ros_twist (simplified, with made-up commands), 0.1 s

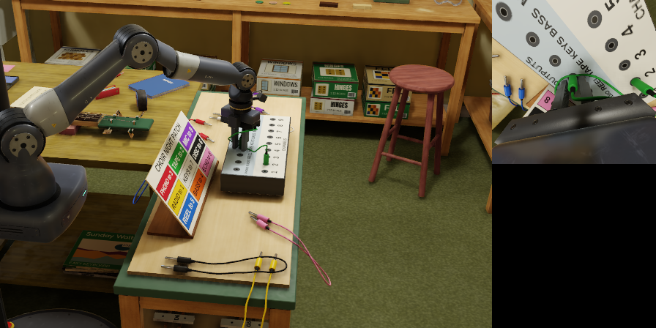R 569 366 89, 0 -1 -100, 91 -42 0, 21. Base. Camera 772 -1329 998, -9 86 -49, 99 12 2

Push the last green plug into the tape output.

twist: {linear: {x: 0.020, y: 0.031, z: 0.000}, angular: {x: 0.00, y: 0.00, z: 0.00}}
gripper: {position: 0.021}
cmd_vel: {linear: {x: 0.000, y: 0.000}, angular: {z: 0.00}}
